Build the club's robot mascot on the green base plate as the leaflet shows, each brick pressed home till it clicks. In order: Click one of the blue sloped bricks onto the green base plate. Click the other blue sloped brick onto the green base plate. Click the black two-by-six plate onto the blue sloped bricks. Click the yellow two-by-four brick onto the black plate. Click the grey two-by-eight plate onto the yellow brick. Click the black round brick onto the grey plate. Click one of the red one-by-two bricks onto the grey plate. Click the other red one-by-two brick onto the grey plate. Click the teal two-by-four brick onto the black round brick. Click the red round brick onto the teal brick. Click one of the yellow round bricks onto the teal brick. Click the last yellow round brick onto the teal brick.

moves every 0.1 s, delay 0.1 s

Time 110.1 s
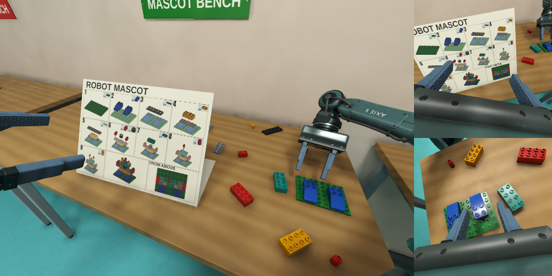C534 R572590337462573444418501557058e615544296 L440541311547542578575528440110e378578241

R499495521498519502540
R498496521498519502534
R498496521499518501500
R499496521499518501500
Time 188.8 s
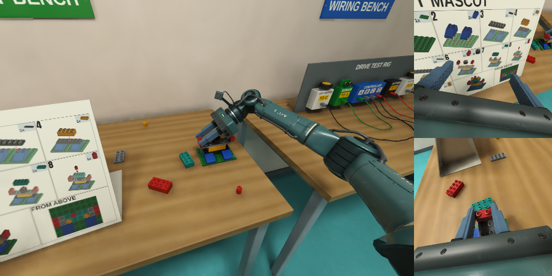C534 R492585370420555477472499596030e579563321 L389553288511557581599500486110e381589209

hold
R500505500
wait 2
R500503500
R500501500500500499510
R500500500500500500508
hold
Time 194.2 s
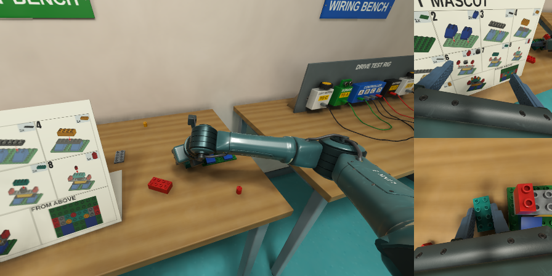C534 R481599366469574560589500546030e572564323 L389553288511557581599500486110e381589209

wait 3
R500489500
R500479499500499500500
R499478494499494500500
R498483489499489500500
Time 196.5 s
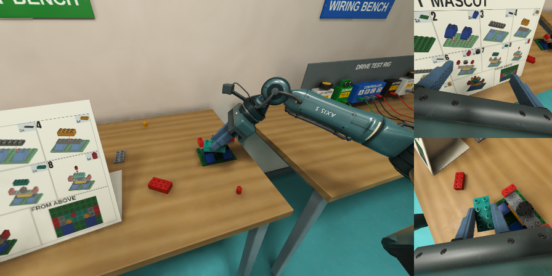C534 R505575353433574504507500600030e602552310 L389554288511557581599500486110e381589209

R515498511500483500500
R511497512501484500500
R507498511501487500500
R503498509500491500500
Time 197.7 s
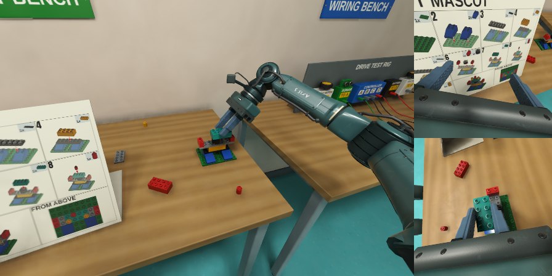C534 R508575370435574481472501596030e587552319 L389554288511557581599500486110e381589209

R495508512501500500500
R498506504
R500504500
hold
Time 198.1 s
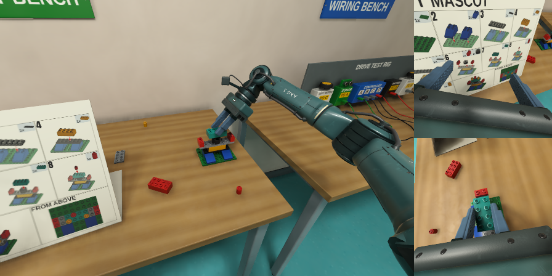C534 R507578374436574481472500596030e581553322 L389554288511557581599500486110e381589209

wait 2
R500501500500500499500
R499503500
R499504500500500499500
R500504500
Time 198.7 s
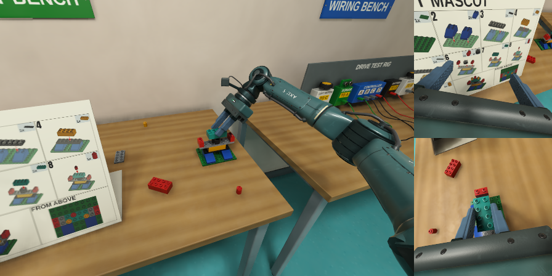C534 R506578374436575481472500596030e581553322 L389553288511557581599500486110e381589209

R500504500
R500504500
R500505500
R500506500e501498500
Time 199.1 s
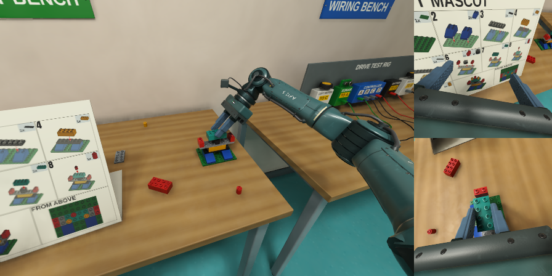C534 R506579374436575482472500596030e581553322 L389553288511557581599500486110e381589210

R500507500500500499500
R500508500
R500509500
R500510500
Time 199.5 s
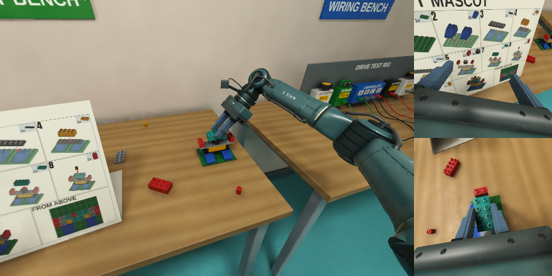C534 R506580374436575482472499596030e581553322 L389554288511557581599500486110e381589210

R500509500
R500511500
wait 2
R500506500
R500501500499500499510
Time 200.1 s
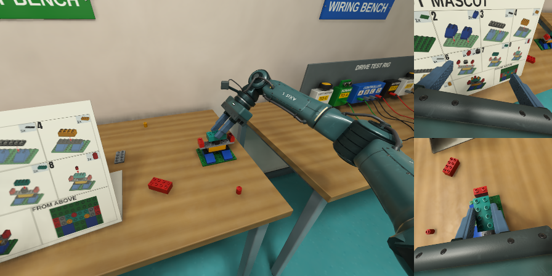C534 R506580374436575482472499596030e581553322 L389554288511557581599500486110e381589210

R500500500499500499508
hold
hold
hold
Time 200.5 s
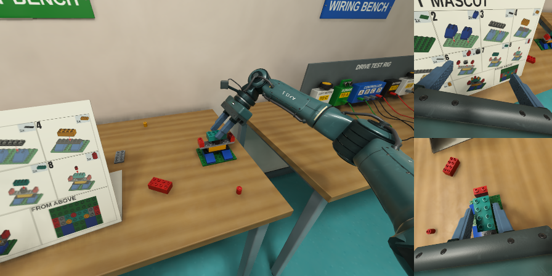C534 R506580374437575482472500596038e581553322 L389554288511557581599500486110e381589209

hold
Re499503500
Re497511499
Re493516500
Re492516500
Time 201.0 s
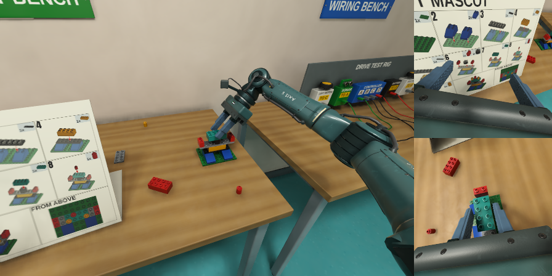C534 R506580374437575482472500596038e580555322 L389553288511557581599500486110e381589209

Re492516499
Re490517499
Re489516499
Re488516499
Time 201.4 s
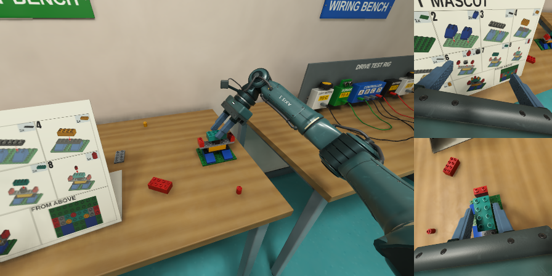C534 R506580374437575482472500596038e577562322 L389553288511557581599500486110e381589209

hold
hold
hold
R500489499
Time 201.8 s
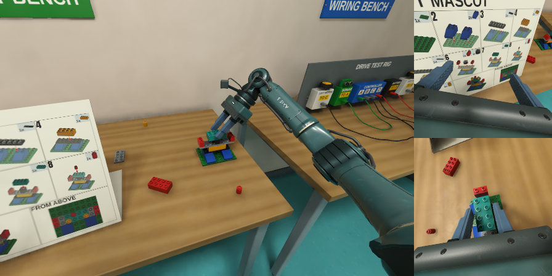C534 R506580374437575482472500596038e573566322 L389553288511557581599500486110e381589209

R500479497500500501500
R502477489500502502500
R505483479499504503504e517510491
R510494467499505504500
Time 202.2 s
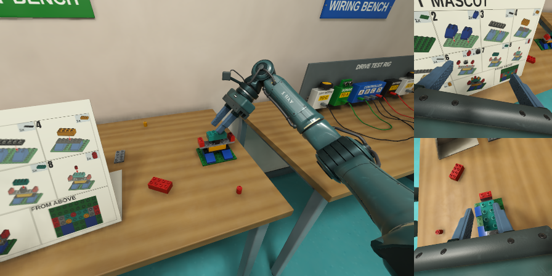C534 R507572371435574483474500597038e575564322 L389553288511557581599500486110e381589209

R514506459499506505500
R517514456498507505500
R519517457498507505500
R521521459499506505500
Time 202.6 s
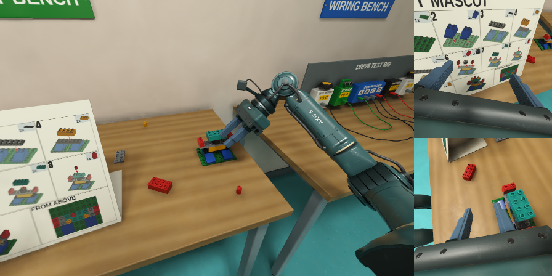C534 R513575353429569489484500599042e591573311 L389553288511557581599500486110e381589209

R523522462499506505500
R523522466499506505500
R522521471499505504500
R519518478499504503500e530482463
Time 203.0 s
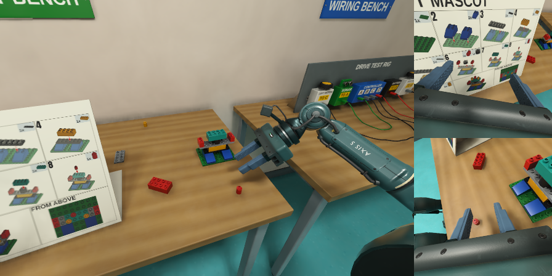C534 R522584338423564495493499600042e611575291 L389553288511557581599500486110e381589209

R514514484499502502500e521483473
R508508491500501501500
hold
hold
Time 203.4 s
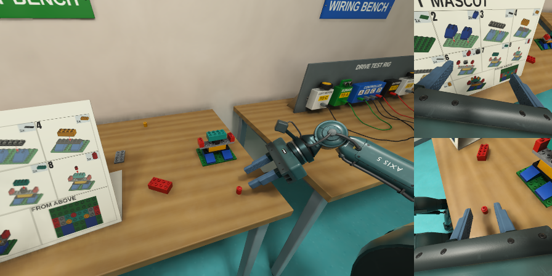C534 R527589332421561498496499600042e620569278 L389554288511557581599500486110e381589209

hold
R492511500
R484521499
R484522499
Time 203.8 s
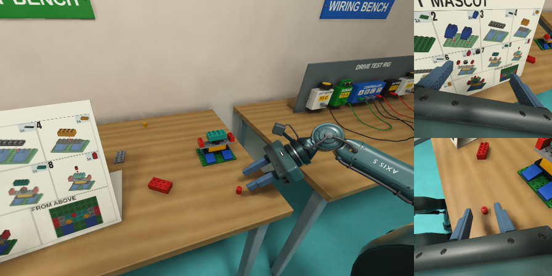C534 R525592332421562497496500600042e619570279 L389554288511557581599500486110e381589209

R488517499
R494511500
R498507500
R500504500
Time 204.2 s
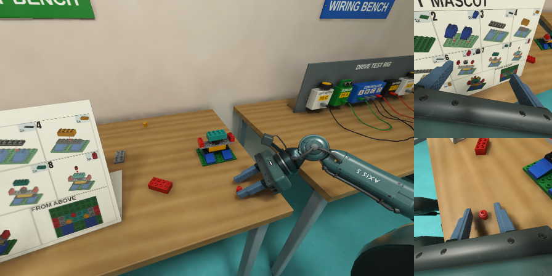C534 R521599332421561497496499600042e616575280 L389554288511557581599500486110e381589209

R500502500499500500500
hold
R500500500500500500460
R500500500500500500460
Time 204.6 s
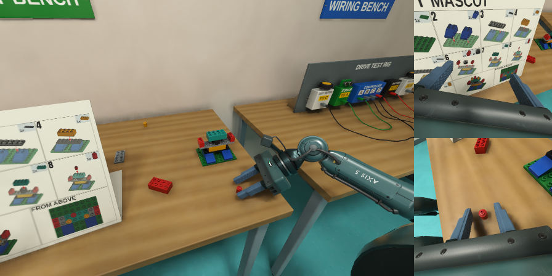C534 R521599332421561497496500600042e616576280 L389554288511557581599500486110e381589209

R500500500500500500460
hold
hold
hold
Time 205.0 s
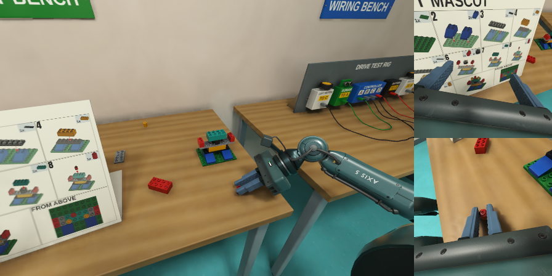C534 R521599332421561497496500600015e616576280 L389554288511557581599500486110e381589209

hold
hold
R500489500
R500478501500501500500
R498471506500506500500
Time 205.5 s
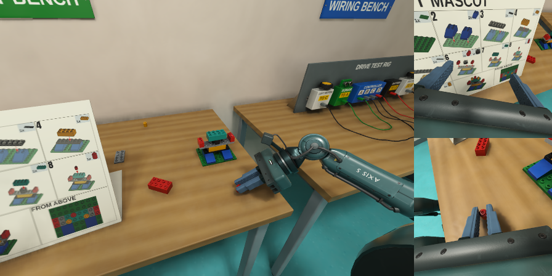C534 R521596332421561497497500600014e616575280 L389554288511557581599500486110e381589209

R496468513500511500500
R492466522500514500500
R488467529500516500500
R486472536500518500500
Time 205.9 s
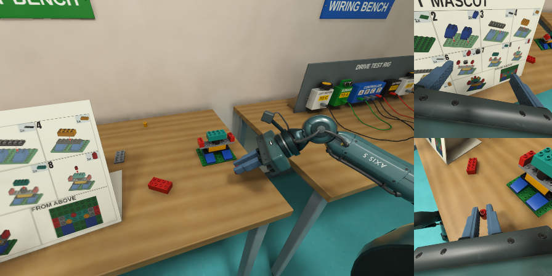C534 R518582339422562510513500599014e616571285 L389554288511557581599500486110e381589209

R484478540500518500500
R484481540500517500500
R486483537501516500500
R490486528501513500500
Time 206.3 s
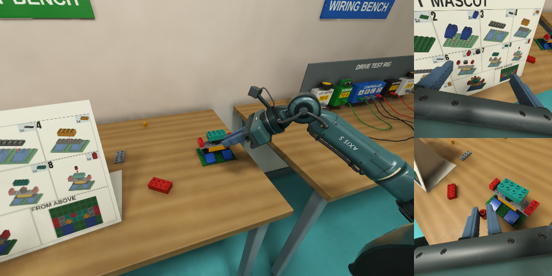C534 R512573355427561529538501593014e607573297 L389554288511557581599500486110e381589209

R493489520500509500500
R496493510500505500500
R499498503
hold
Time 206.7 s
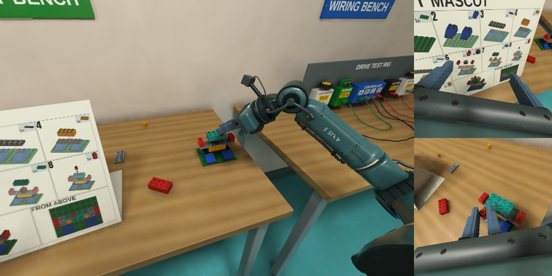C534 R509569362431561538548500588014e600573304 L389554288511557581599500486110e381589209

hold
R493501519
R486502537
R486506535
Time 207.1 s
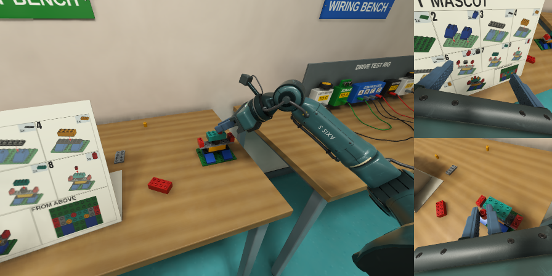C534 R507569368430561538548500588014e598573305 L389554288511557581599500486110e381589210

R492509522
R497508511
R499506504
hold
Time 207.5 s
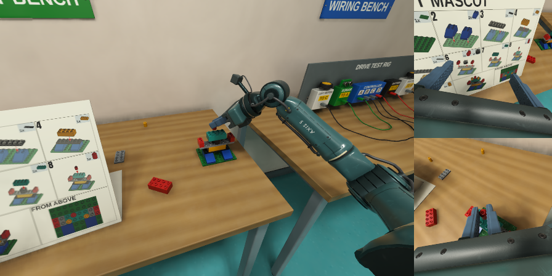C534 R504572376431561538548500588014e591574310 L389554288511557581599500486110e381589209

hold
hold
R500501500
R499503500
R498505500
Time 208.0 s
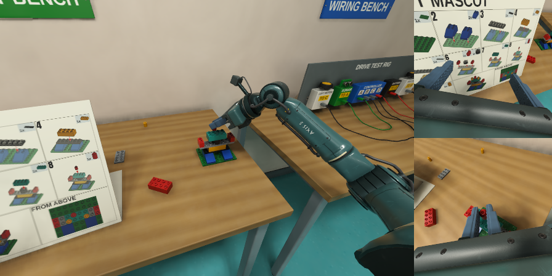C534 R504573377431561538548500588014e591575310 L389554288511557581599500486110e381589209

R498505500
R499503500
R500502500
hold
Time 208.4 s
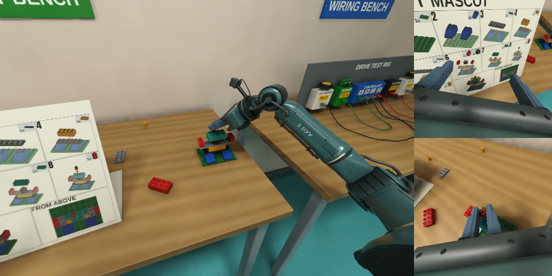C534 R504574377431561538548500588014e591575310 L389554288511557581599500486110e381589209

R501502500
R500503500
R500504500
hold
R500504500
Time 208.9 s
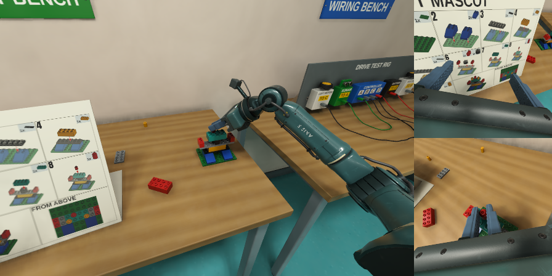C534 R504575377430561538548500588014e591576310 L389554288511557581599500486110e381589209

hold
R500504500
hold
hold
R500500500500500500500
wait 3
R500500500500500500510
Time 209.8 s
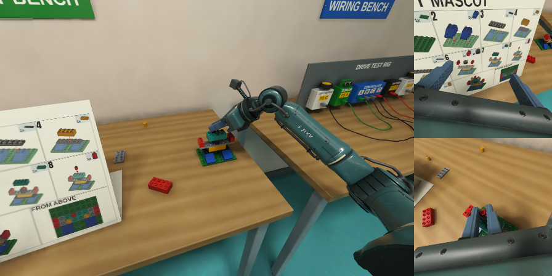C534 R504575376430561538548500588014e591576309 L389554288511557581599500486110e381589209

R500500500500500500509
hold
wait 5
R501500500500500499500
hold
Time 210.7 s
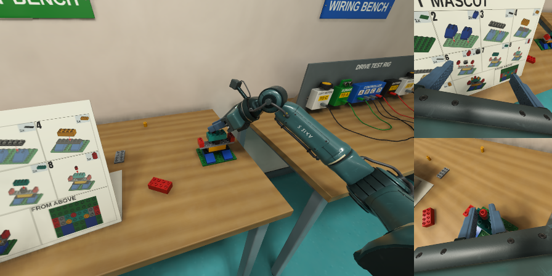C534 R504575376430561538548500588023e591576309 L389554288511557581599500486110e381589209

hold
R500491500 L494505491e505505490
R500483502 L488511481e511509478
R500484512500505501500 L483516472e517512469
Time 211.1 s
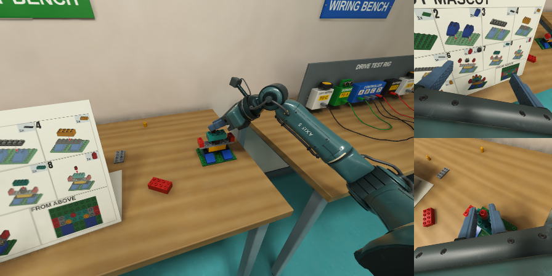C534 R504572377431561538548499588023e591575310 L388555285511557581599500486110e381590208

R501492524500511501518 L481518467e521512467
R502498533501514501500 L480518467e522509466
R503501537502516502500 L481517469e520507472
R504505539502517502500 L485514475e516504478
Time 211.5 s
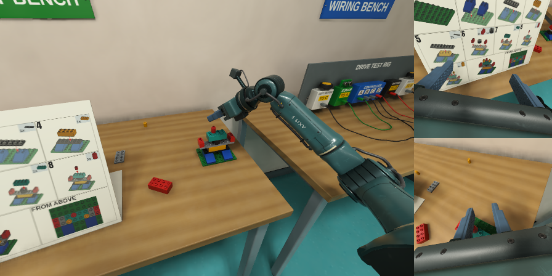C534 R505569388437560549561500579038e587573313 L379563272511557582599500486110e390595194

R504506539502517502500 L490510482e511500481
R504506537502516502500 L494505491e505498488
R503506533502515501500 L498502497
R503504527502512501500
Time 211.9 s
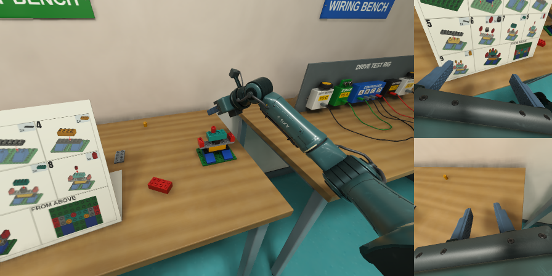C534 R507571404449557565578500562041e580573317 L375566265511557581599500486110e395596186

R502502519502508501500
R501500511501505500500
R500500503
hold
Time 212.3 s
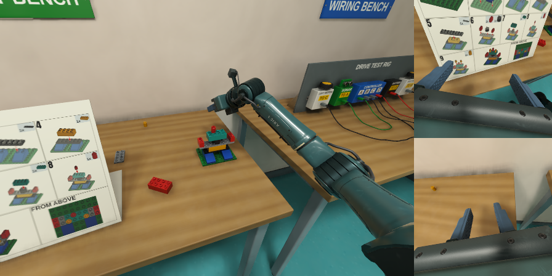C534 R507572411456555571585500553041e575573319 L375566265511557581599500486110e395596186

hold
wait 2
B500501500
B502504500
B504508500
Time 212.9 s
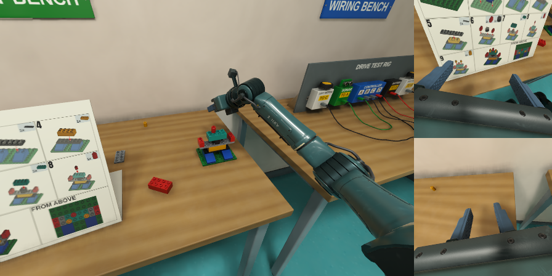C534 R507572411456555571585500553041e575573319 L375566265511557581599500486110e395596186

B506513500
B508517500
B510521500
B512525500
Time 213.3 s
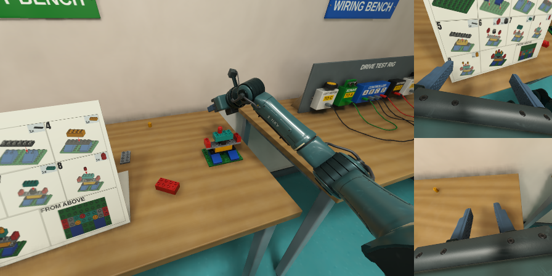C534 R507572411456555571585500553041e576573318 L375566265511557581599500486110e396596186

B514528500
B515531500
B516533500
B517535500
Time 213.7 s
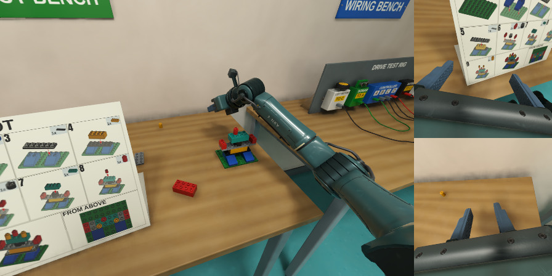C534 R507572411456555571585500553041e577573318 L375566265511557581599500486110e397596186

B517536500
B518537500
B518538500
B518538500
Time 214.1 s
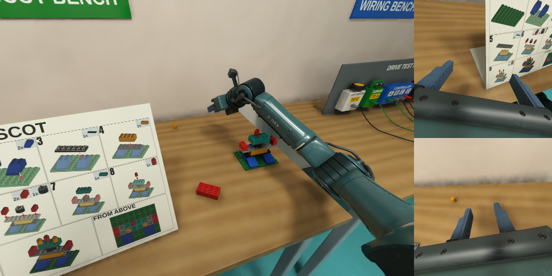C534 R507572411456555571585500553041e577573318 L375566265511557581599500486110e397596186

B518537500
B517536500
B517535500
L500500500 B516533500
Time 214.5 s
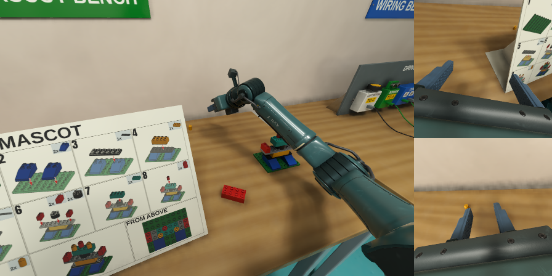C534 R507572411456555571585500553041e577573318 L375566265511557581599500486110e397596186

B515530500
B513527500
B511524500
B509521500
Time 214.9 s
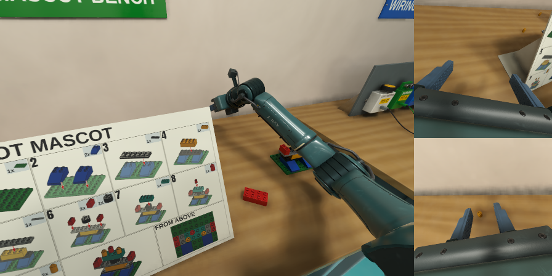C534 R507572411456555571585500553041e577573318 L375566265511557581599500486110e397596186

B508516500
B506512500
B504508500
hold
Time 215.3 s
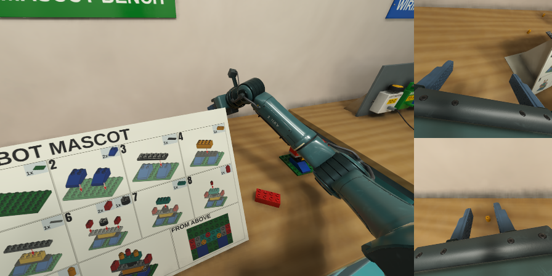C534 R507572411456555571585500553041e576573318 L375566265511557581599500486110e396596186

hold
hold
hold
hold
R501522500
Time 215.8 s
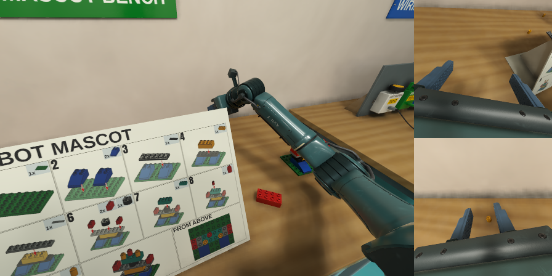C534 R507572411456555571585500553041e575573319 L375566265511557581599500486110e395596186

R501542501
R501542502
R500528502501500501500
R499514501
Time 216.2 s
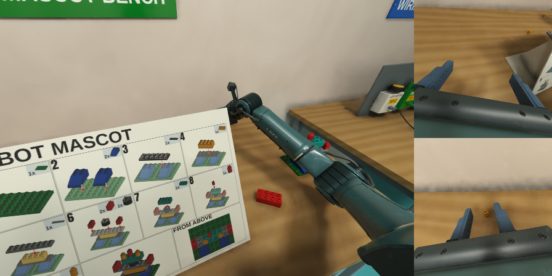C534 R508585411456555571585500553041e576578316 L375566265511557581599500486110e395596186

hold
hold
hold
R495510506
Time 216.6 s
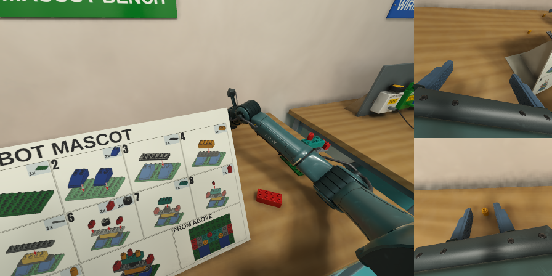C534 R507589411455554571585500553041e576580315 L375566265511557581599500486110e395596186

R491519512
R490521513
R494517510
R497512505
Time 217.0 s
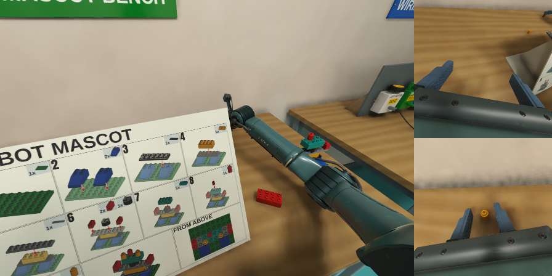C534 R504596416455554571585500553041e571580316 L375566265511557581599500486110e395596186

R499507501
R500503500
hold
hold
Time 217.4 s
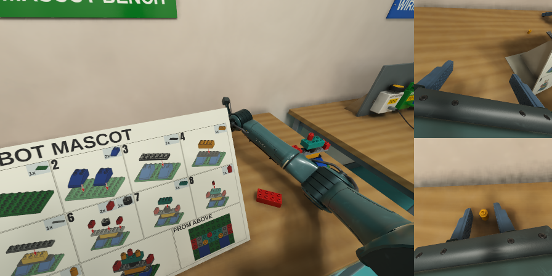C534 R504598417455554571585500553041e569581316 L375566265511557581599500486110e395596186

R500500500500500500460
hold
hold
hold
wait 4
